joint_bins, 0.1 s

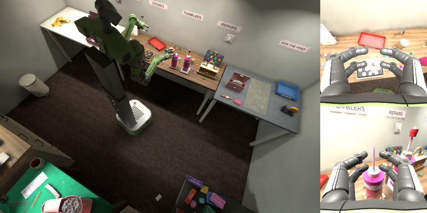R joints -19 -7 23 76 85 35 -14, 677 -122 1064, 98 -19 0, -19 -98 2, 25, tips 19 -21 146, 18 21 146, -18 21 146, -18 -21 147. L joints 10 -18 85 59 32 -98 117, 636 282 1189, 70 8 -71, 11 -99 0, 23, tips 18 20 131, 18 -19 131, -18 -23 131, -18 23 132. Torso joints 823. Base. Camera -420 -881 2202, 36 31 -88, 67 -74 1

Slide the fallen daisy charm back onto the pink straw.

135 119 143 128 156 131 101 52 128 128 128 128 128 128 128 128 128 128 128 128 120 133 125 123 126 130 128 47 128 128 128 128 128 128 128 128 128 128 128 128 128 128 128 128
